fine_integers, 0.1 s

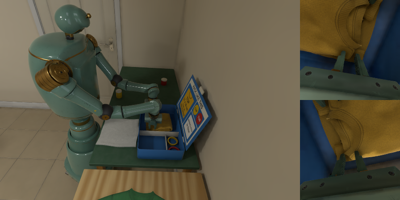R 527 -83 791, 0 11 -99, 100 -4 -1, 27. L 522 54 791, 1 -10 -100, -100 -2 -1, 27. Base. Camera 473 -859 1597, 3 80 -59, 100 1 5
52721,-8310,79145,-22070,-21130,-1207,2678,52190,5399,79100,21986,-21507,1154,2658,0,0,0

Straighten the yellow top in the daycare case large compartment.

52671,-8341,78981,-22080,-21129,-1215,2678,52212,5395,78962,21993,-21517,1177,2657,2,-2,0
